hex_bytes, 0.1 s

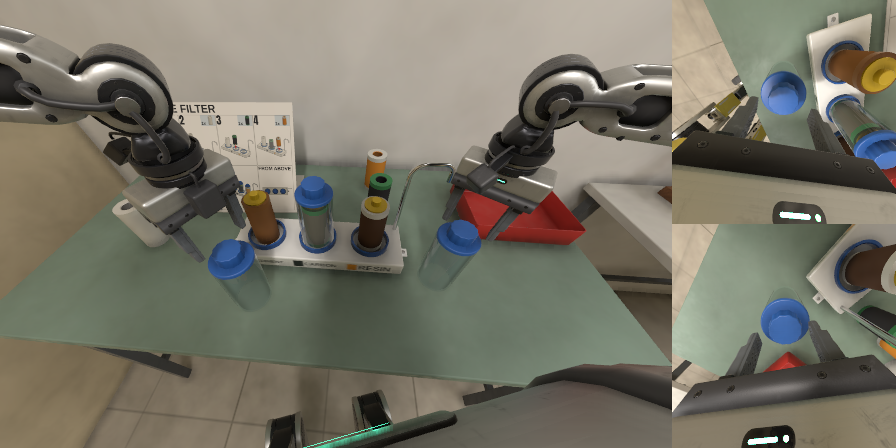R 238 294 269, 0 100 0, -78 0 63, 66. L -187 278 225, 0 100 0, 55 0 84, 70. Base. Head -12 48. Camera 490, 0 74 67, 100 0 0

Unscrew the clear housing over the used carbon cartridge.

8037FE7598008008006577F383D78D7FA8009785DD800800800800800
